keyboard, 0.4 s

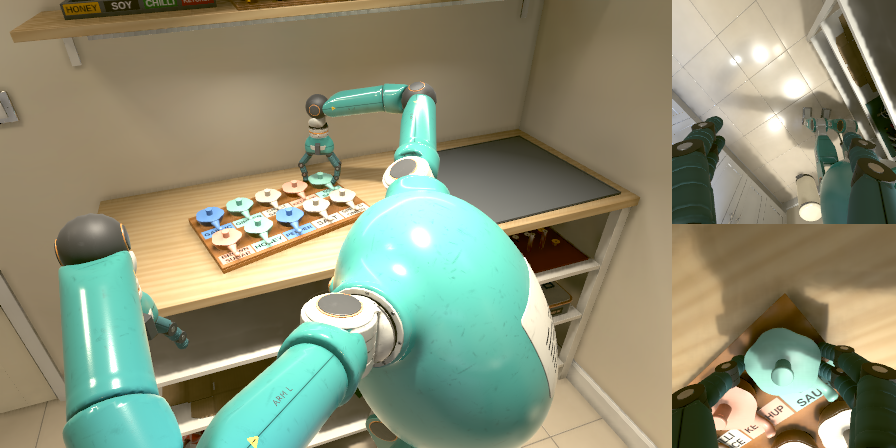R -75 677 1284, -2 100 -1, 99 2 -11, 74, tips 0 -49 146, 12 42 146, -12 41 147. L -283 522 404, -1 100 0, 35 0 94, 126, tips 0 75 145, 12 -74 147, -12 -74 147. Base. Camera 1578, -2 56 83, 100 4 0

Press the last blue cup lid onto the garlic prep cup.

R> a1 r1 e2 x17 thumb 0 9 0 index 0 -6 0 middle 0 -7 1
